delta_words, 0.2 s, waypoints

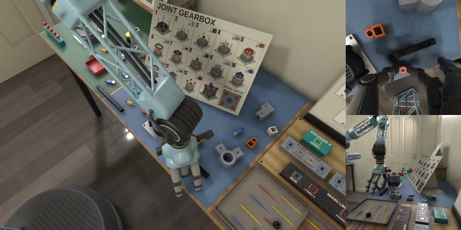R 4 718 253, 0 100 -1, 30 0 -95, 17, tips 0 -23 175, 30 94 176, 0 18 178, -30 94 176. Camera 746, -2 86 52, 100 2 0

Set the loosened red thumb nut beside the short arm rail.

R down 3 tipaway 0 close 15t500512496i500500500m500482493
